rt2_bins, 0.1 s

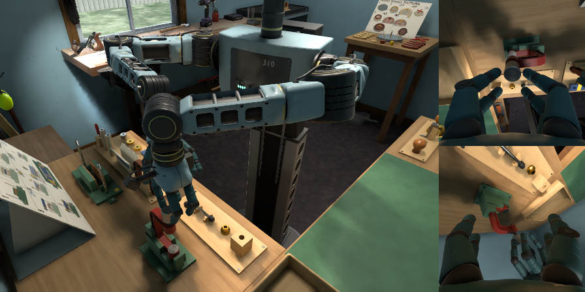R 479 -36 194, 37 52 -77, -44 83 35, 112, tips 19 -66 131, 19 66 131, -19 66 131, -19 -66 131. L 561 50 196, 0 0 -100, -33 -94 0, 33, tips 18 25 131, 19 -25 131, -19 -24 131, -19 24 131. Base. Camera 858 373 657, -67 -47 -57, -57 82 0

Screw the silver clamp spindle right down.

0 128 128 128 128 128 128 0 128 128 128 128 128 128 128 128 128 128 128 128 129 124 128 128 128 171 179 128 128 128 128 128 128 128 128 128 128 128 128 128 128 128
